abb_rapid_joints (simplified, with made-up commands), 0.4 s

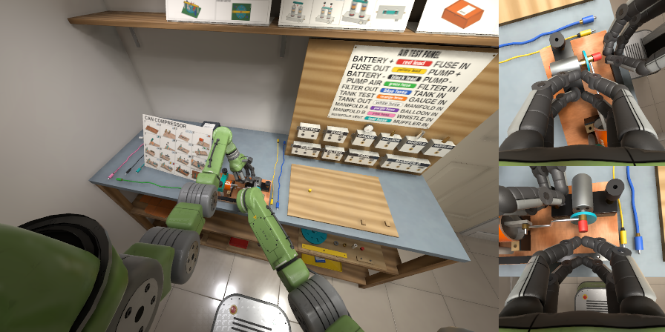R joints -41 -13 66 45 137 83 -70, 539 98 65, 54 6 -84, 1 -100 -7, 0, tips 18 -7 146, 18 6 145, -18 6 146, -18 -6 146. L joints 6 35 26 35 76 -131 30, 617 140 92, -12 -47 -87, -96 28 -2, 0, tips 18 4 146, 18 -9 146, -18 -14 146, -18 7 144. Torso joints 786. Base. Camera 113 20 771, 65 15 -74, 23 -97 0
T_ROB_R: MoveAbsJ [-41.3,-13.4,65.8,44.7,136.6,82.8,-69.5], v10, fine, tool0;
T_ROB_R: g_MoveTo 0.0;
T_ROB_R: Set_thumb [18.1,-7.1,145.6];
T_ROB_R: Set_index [18.4,6.4,145.0];
T_ROB_R: Set_middle [-18.4,6.5,145.7];
T_ROB_R: Set_ring [-18.4,-6.4,145.7];
T_ROB_L: MoveAbsJ [6.1,34.8,25.7,34.6,76.0,-131.5,30.2], v10, fine, tool0;
T_ROB_L: g_MoveTo 0.0;
T_ROB_L: Set_thumb [18.0,4.5,146.1];
T_ROB_L: Set_index [18.4,-8.6,146.2];
T_ROB_L: Set_middle [-18.4,-13.9,145.6];
T_ROB_L: Set_ring [-18.4,6.7,143.7];
Set_torso [786.1];
Set_base [0.0,0.0,0.0];

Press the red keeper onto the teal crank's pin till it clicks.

T_ROB_R: MoveAbsJ [-37.8,-17.2,65.4,49.5,146.0,76.4,-69.8], v50, fine, tool0;
T_ROB_R: g_MoveTo 3.3;
T_ROB_R: Set_thumb [18.1,-10.4,146.0];
T_ROB_R: Set_index [18.4,10.9,146.8];
T_ROB_R: Set_middle [-18.4,10.9,145.9];
T_ROB_R: Set_ring [-18.4,-10.8,145.9];
T_ROB_L: MoveAbsJ [5.3,34.1,33.9,29.4,76.8,-131.2,51.6], v100, fine, tool0;
T_ROB_L: Set_thumb [18.0,7.6,146.6];
T_ROB_L: Set_index [18.4,-9.5,147.1];
T_ROB_L: Set_middle [-18.4,-13.7,146.6];
T_ROB_L: Set_ring [-18.4,13.3,146.6];
Set_base [0.1,0.0,0.0];
